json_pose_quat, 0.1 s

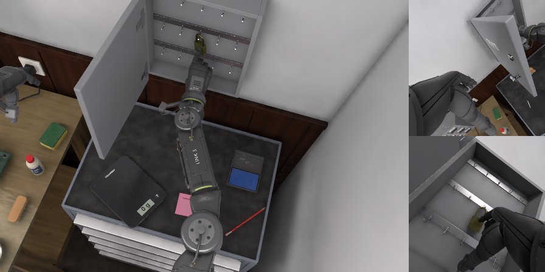R 850 -86 407, 81 15 -57, 58 -3 82, 60, tips 13 -11 103, 13 88 104, 5 36 63, -9 34 55, -18 33 50. L 525 220 575, 0 0 -100, -100 0 0, 81, tips 13 10 103, 18 -89 104, 3 -89 105, -11 -90 102, -24 -88 86. Camera 170 -210 1351, 45 4 -89, 26 -96 9
{"right": {"position": [0.850, -0.086, 0.407], "rotation": [0.274, 0.610, 0.641, 0.377], "gripper": 0.060, "thumb": [0.013, -0.011, 0.103], "index": [0.013, 0.088, 0.104], "middle": [0.005, 0.036, 0.063], "ring": [-0.009, 0.034, 0.055], "little": [-0.018, 0.033, 0.050]}, "left": {"position": [0.525, 0.220, 0.575], "rotation": [0.001, 0.707, -0.707, 0.000], "gripper": 0.081, "thumb": [0.013, 0.010, 0.103], "index": [0.018, -0.089, 0.104], "middle": [0.003, -0.089, 0.105], "ring": [-0.011, -0.090, 0.102], "little": [-0.024, -0.088, 0.086]}}

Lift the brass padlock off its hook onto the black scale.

{"right": {"position": [0.852, -0.090, 0.407], "rotation": [0.274, 0.611, 0.640, 0.377], "index": [0.013, 0.089, 0.103], "ring": [-0.008, 0.034, 0.055], "little": [-0.017, 0.033, 0.050]}, "left": {"rotation": [0.000, 0.707, -0.707, 0.000]}}
